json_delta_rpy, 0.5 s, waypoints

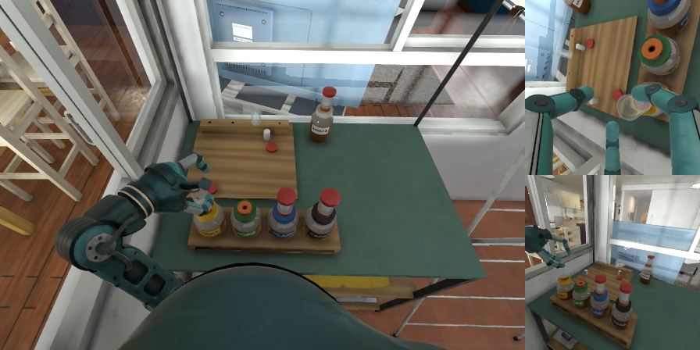R 422 88 258, 52 -40 -76, -60 46 -65, 56, tips 0 -36 152, 31 18 152, -32 18 152. Base. Head -8 55. Camera 101 -10 729, 57 -8 -82, -14 -99 0

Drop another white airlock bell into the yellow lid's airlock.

{"arm": {"position": {"x": 54.3, "y": -23.9, "z": 80.4}, "rotation": {"roll": 1.0, "pitch": 1.1, "yaw": 1.8}, "grip": 0.37, "thumb": {"thumb_x": 0.0, "thumb_y": 0.2, "thumb_z": -0.1}, "index": {"index_x": 0.2, "index_y": -0.2, "index_z": -0.1}, "middle": {"middle_x": 0.4, "middle_y": -0.1, "middle_z": 0.0}}, "head": {"pan": 0.2, "tilt": 0.0}}
